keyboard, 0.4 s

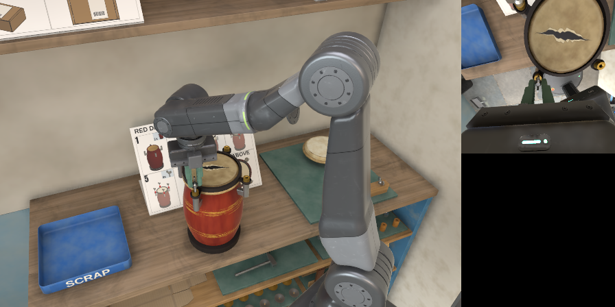R -89 655 725, 0 100 0, 97 0 25, 13. Base. Camera 967, 0 62 79, 100 0 0

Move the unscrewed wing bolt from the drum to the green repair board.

> d11 r19 w4 x13
